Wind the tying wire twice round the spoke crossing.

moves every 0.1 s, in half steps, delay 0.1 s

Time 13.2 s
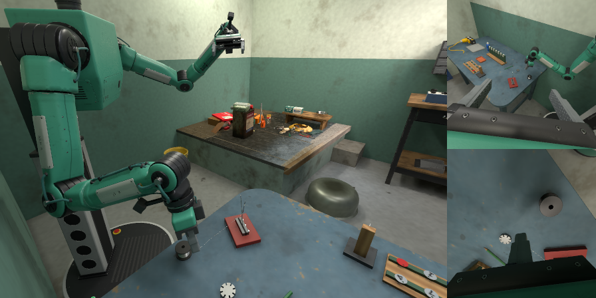C524 R484609344523597489480516597000e389592371 L506498489497540409401508506110e442537568

R435498602511520506500
R450500611511514506500e472510582
R465500615510510504500e481508582
R483498619510504504500e492504574
R498498619510500501500e503500568
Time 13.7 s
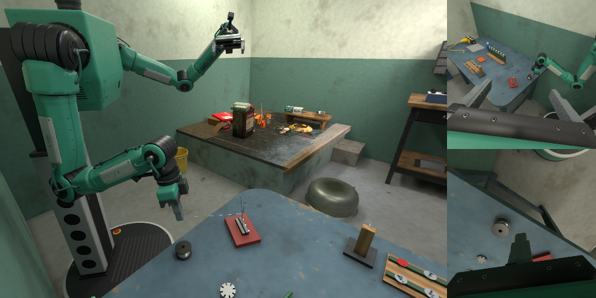C524 R471609372518598496496505600000e378596393 L506498489497540409401508506110e442537568

R516498617510500501500
R532500613511500500500
R548500607513502499500
R563500599513506499500
R575498589514512500500e571492542
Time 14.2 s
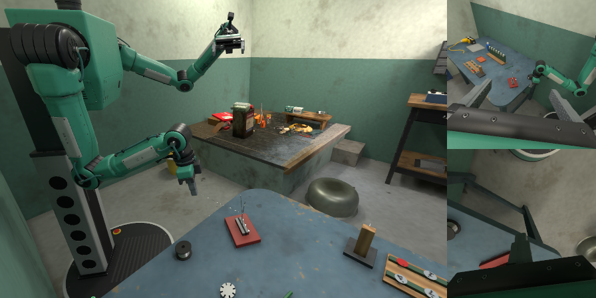C524 R479609402519598505498495600000e383595410 L506498489497540409401508506110e442537568

R587498577516518499500e579492525
R598500563516528499500e586490515
R605500551517540500500e593484519
R610498534518556501500e595478515
R612498521520570503500e591476505
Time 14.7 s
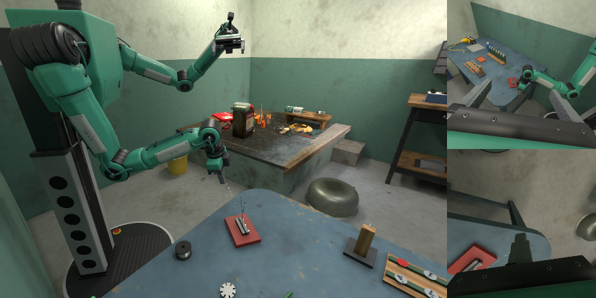C524 R505609419521597513525481595000e404593418 L506498489498540409400508506110e442537568

R606496507521582501500e582474508
R598496493521588501500e572474507
R589496484523590500500e562472517
R583496476523590500500
R579496469523590497500
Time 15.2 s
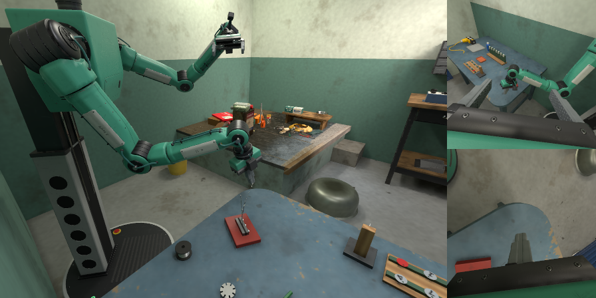C524 R532609418530594513583467545000e424586420 L506498489498540409400508506110e442537568

R573496460523590497500e551470517
R568496452523590497500e548474497
R565496440524590496500e549470498
R561496430525588494500
R553496426524586493500
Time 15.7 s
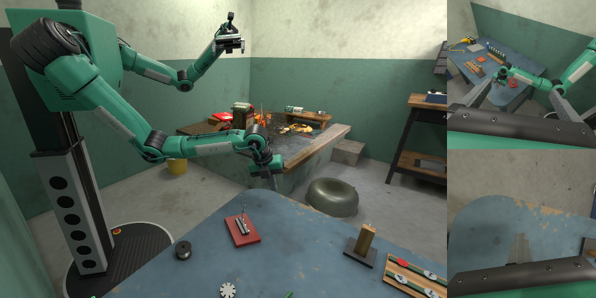C524 R550608405540591505585464462000e437578425 L506498489498540409401508506110e442537568

R538494433518570496500
R522496446513548496500
R508496466507524496500
R500496489501508499500
R499496499
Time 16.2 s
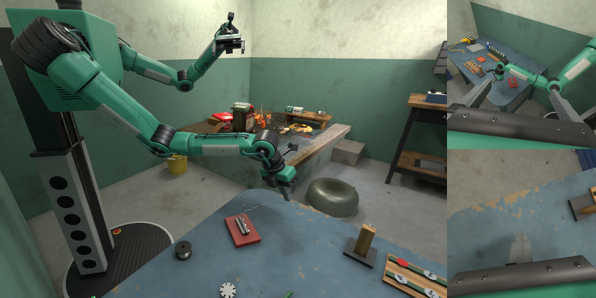C524 R557608391545589499557470423000e445572425 L506498489498540409400508506110e442537568

hold
hold
hold
R499498496
hold
hold
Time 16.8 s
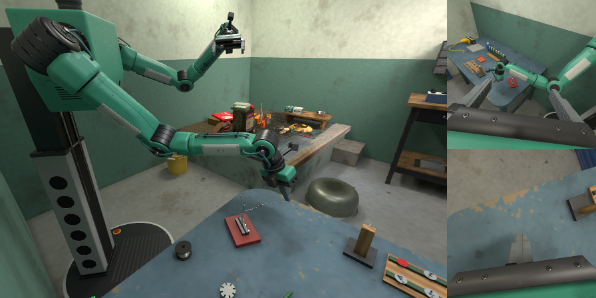C524 R558608391545589498557470423000e445572425 L506498489497540409401508506110e442537568

hold
R499498499500500500516
hold
hold
hold
R497488500501502499500
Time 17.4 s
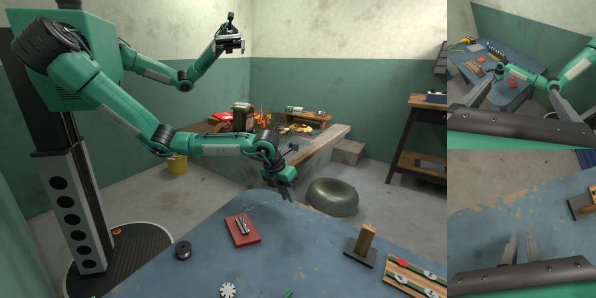C524 R558608391545590498557470424016e446572425 L506498489497540409401508506110e442537568

R497472500501504499500
R499466501496492499500
R500474500486470500500
R499486499473446502500
R497494497462422502500
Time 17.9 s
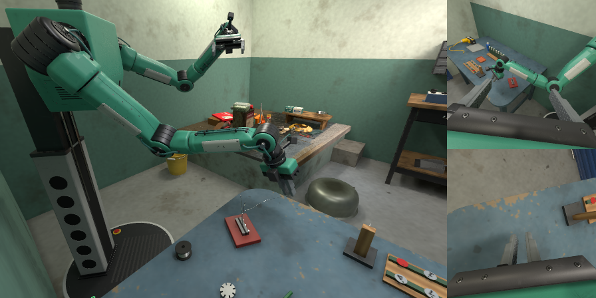C524 R558602391545589497567464434016e446572425 L506498489497540409401508506110e442537568

R497496497456406502500e493524434
R497498497455402500500
R499498499455402500500
R497498500455402500500
R497498500456402502500
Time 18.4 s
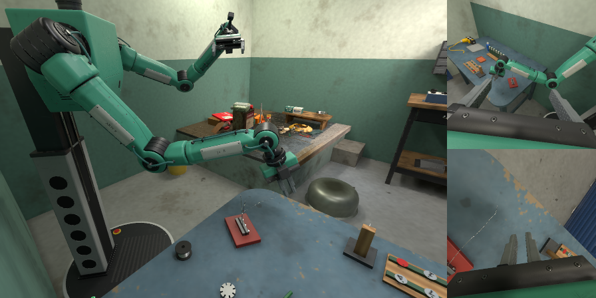C524 R558601391545589497587457525016e443578409 L506498489497540409401508506110e442537568

R499498499455402503500
R497496497453402502500
R496498499455402500500
R497496500456402502500
R500496500456402502500
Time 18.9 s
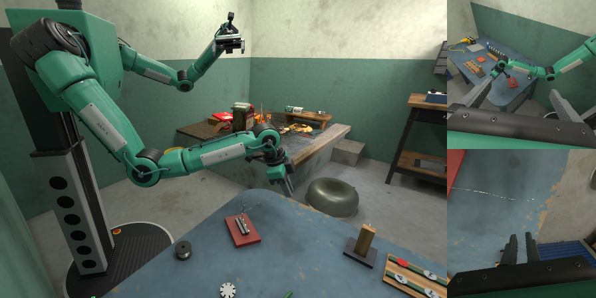C524 R557602392545589497527489596016e442579389 L506498489497540409401508506110e442537568

R500496500455402500500
R499496499455402500500
R499494499453402502500
R499494501453402502500
R499496501455402503500
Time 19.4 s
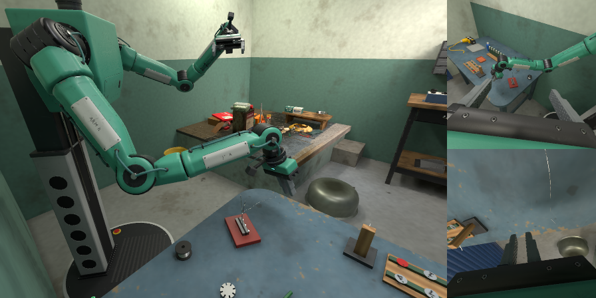C524 R558602392545589497441532574016e443573371 L506498489498540409400508506110e442537568

R497498500456402502500
R499496501455402500503
R499496501453402502500
R499494501453402502508
R497496500455402503500
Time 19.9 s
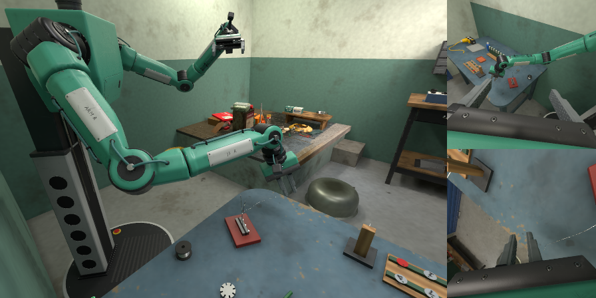C524 R558602392545589497412543482026e447564357 L506498489498540409400508506110e442537568

R499496501455402503508
R499496501455402500500
R499496501455402500503
R497494503453402502500
R497494503459412502500
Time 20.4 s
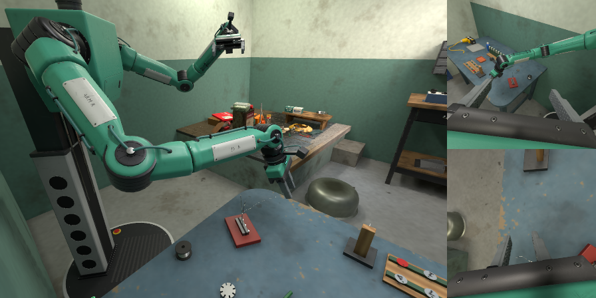C524 R558602392545589497466514407038e451553348 L506498489497540409400508506110e442537568

R499496501469432503500
R499498501482458501500
R497498500492482500500
hold
hold
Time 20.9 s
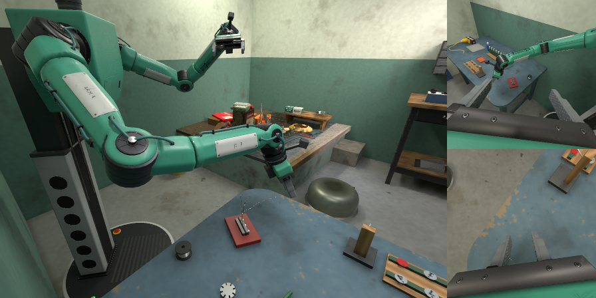C524 R557602393545589497509492401038e453548345 L506498489497540409400508506110e442537568

R497496503500500500500
hold
R493498510497492500500
R485500521492478500500
R476506535486464500500
R469514548482452501500
R470528547482452501500
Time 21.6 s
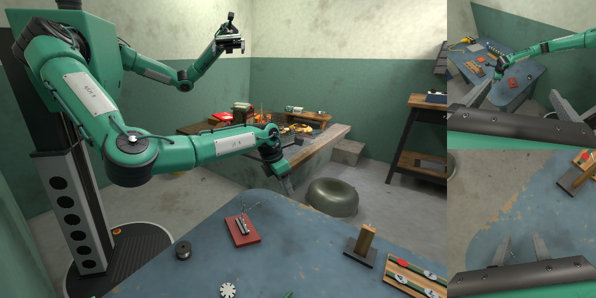C524 R555603397545589499524486404038e453547344 L506498489497540409400508506110e442537568

R479544533486464500500
R487550518492480500494
R493546507497492500500
R496530501500498500468
R497512500
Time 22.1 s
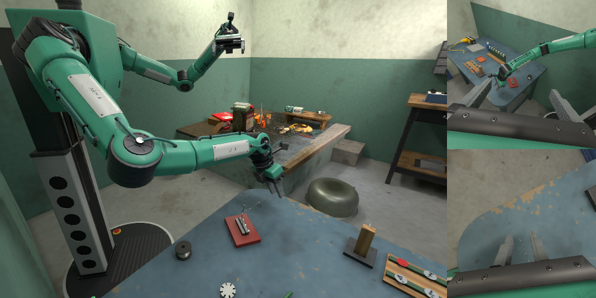C524 R551614405544590501550476417032e453550347 L506498489497540409400508506110e442537568

hold
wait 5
R499496501
hold
R497496503
hold
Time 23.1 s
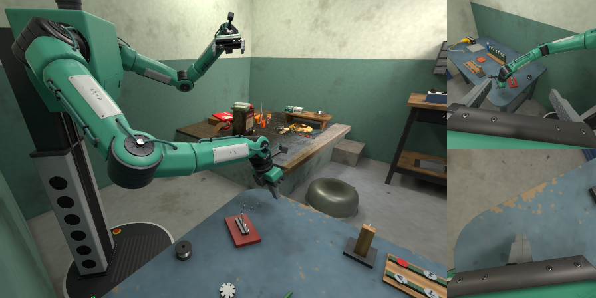C524 R551616405544590501550477417000e453550348 L506498489497540409400508506110e442537568

hold
R511494483508518500500
R525490463520540500500
R537482440530564498500
R541474422535580496500
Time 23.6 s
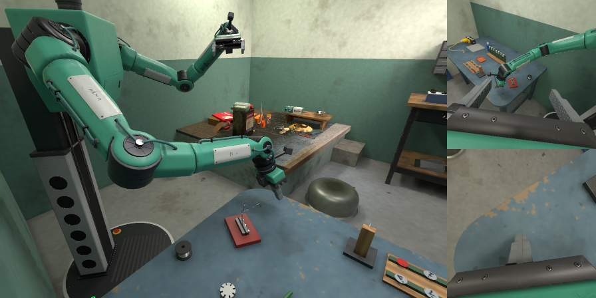C524 R553615401544590501537483409000e453551347 L506498489497540409401508506110e442537568

R534474409540588491500
R524478405538588487500e474518486
R510486405535590484500
R497494404534590483500
R485498407532590481500
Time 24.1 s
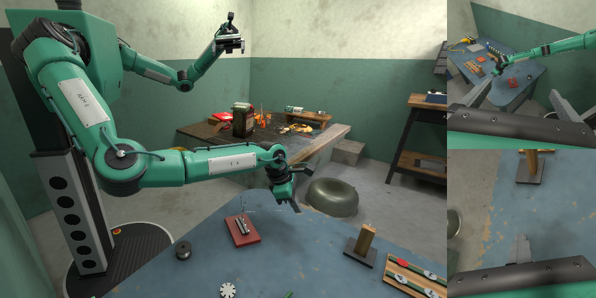C524 R561609377551586496461519410000e447554343 L506498489497540409401508506110e442537568

R476500411532592484500
R464500417532592487500
R457500424532592487500e463530503
R450500428531592489500e465532507
R443502435531592489500e466532509
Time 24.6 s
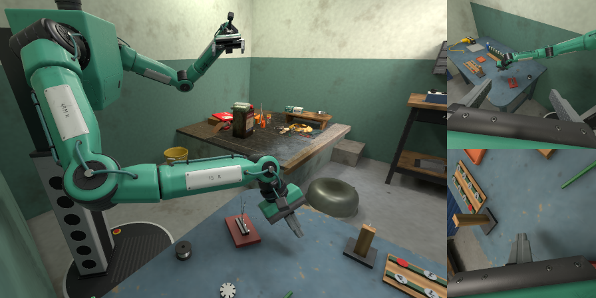C524 R554610354552583478415548479000e435560339 L506498489497540409401508506110e442537568

R436502442530594487500e465534513
R431500451527594487500
R425500459525594486500
R418500466525594486500
R412502475527594484500
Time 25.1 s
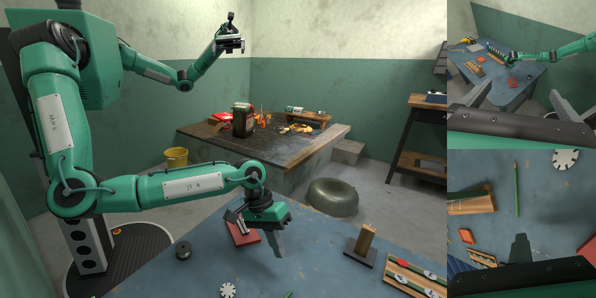C524 R536610339537586464441552562000e423569341 L506498489497540409401508506110e442537568

R408502485525594483500
R398500498524594482500
R391500510523592480500e437556564
R388500527524586479500
R388500544523578480500
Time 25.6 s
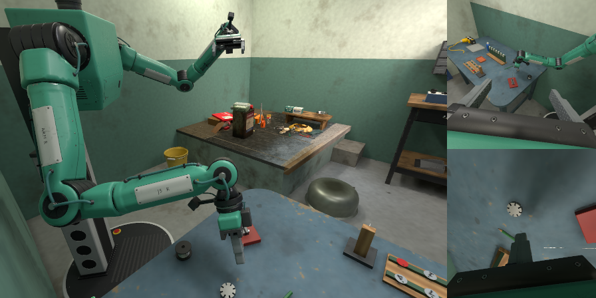C524 R511611336521590463521533592000e407582352 L506498489497540409400508506110e442537568

R393500560521564482500
R401500574518546484500
R414498589518528487500
R428498601517510489500
R445498612514494491500
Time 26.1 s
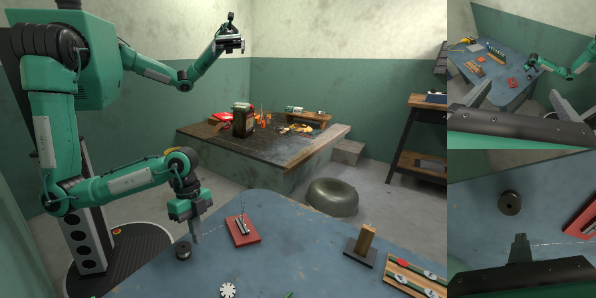C524 R484611353520594472568507573000e385593374 L506498489497540409401508506110e442537568

R458496622514484491500
R481498627516476493500
R502500629514472494500
R522500626516476496500e519506538
R540498621516482496500
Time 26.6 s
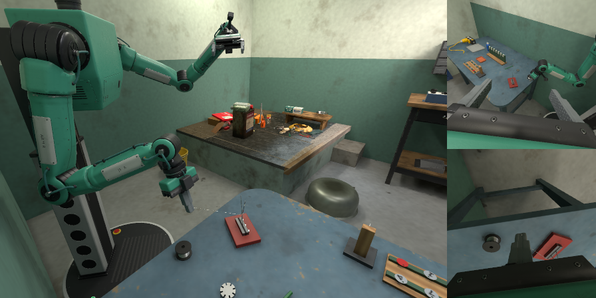C524 R477612384530595488557492582000e373595389 L505498489498540409401508506110e442537568

R560498613516492496500
R575498603517504497500
R589496589518516496500
R601496575517524494500
R608496556518536496500
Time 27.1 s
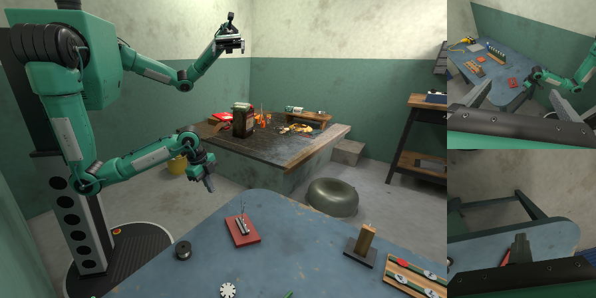C524 R495612410534594501557479579000e389596404 L506498489498540409400508506110e442537568

R615494538520546497500
R619494519523554494500
R620494504525560494500e602468531
R616494483525566494500e600468504
R612492461525568494500e598462504
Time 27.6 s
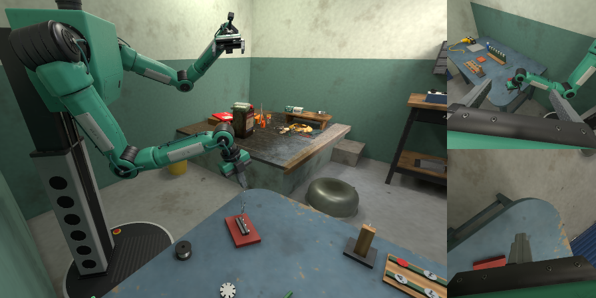C524 R525612416538592503584464540000e415590419 L506498489498540409400508506110e442537568

R603492444525566494500e592458507
R592490430523562494500e586458498
R577490413518556493500e575464484
R563492402516550493500e565468471
R542492392511542494500e551474460
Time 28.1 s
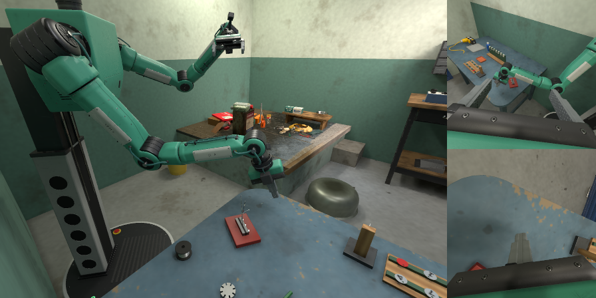C524 R551611397542591498588459478000e437580417 L506498489498540409400508506110e442537568

R524492385508536494500
R501494383504530496500
R484494388503524497500
R477496412501518499500
R477496441500512500500
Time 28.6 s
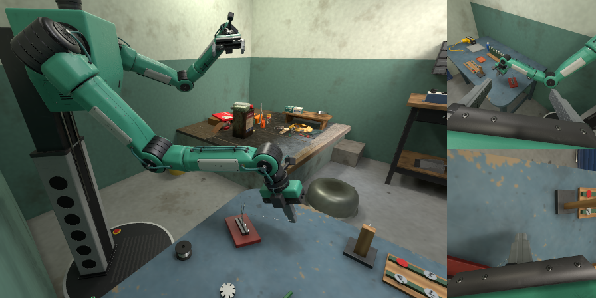C524 R555610367544589492575459448000e444577406 L506498489498540409401508506110e442537568

R486496472
R490496482499504499500
L497498500
hold
R500498503503504500500
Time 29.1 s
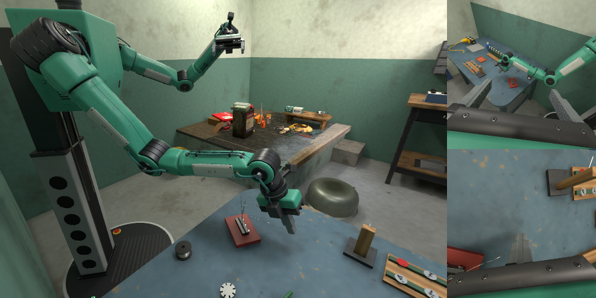C524 R552610358544589489571458443000e443578404 L506498489497540409401508506110e442537568

R499496501511524497500
R499496501523548494500
R499494499532572493500
R500494497538586493500
R501496496540586491500
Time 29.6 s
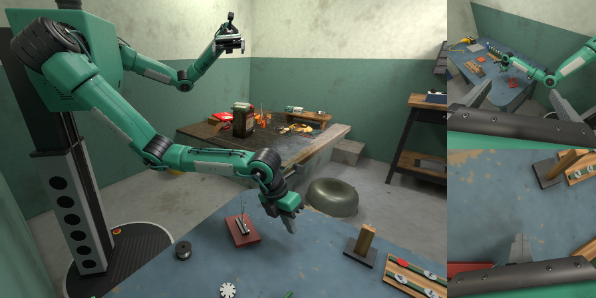C524 R552610358544589489546468417000e446575410 L506498489497540409401508506110e442537568

R500496494534576491518e526474528
R499498496521546496500
hold
R497498500
R497494500
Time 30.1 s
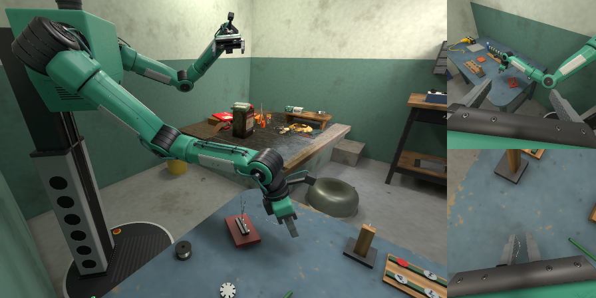C524 R552610357543589489495491401018e451570417 L506498489497540409400508506110e442537568

R499476501
R499460501497496500500
R500464500490480501500
R500478500482460504500
R497490500470434507500
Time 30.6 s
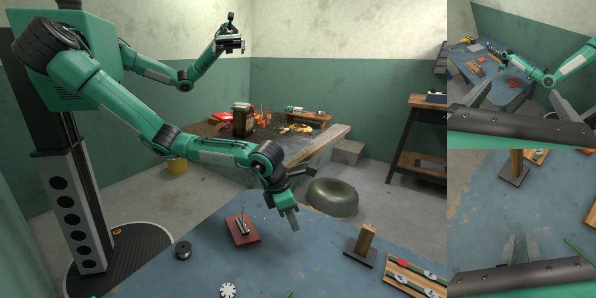C524 R552604357544589489501487401018e452569417 L506498489497540409401508506110e442537568

R499494501460414509500
R497498500456406510500e479528439
R499498501459404510500
R497500500459404510500
R499498501458404509500
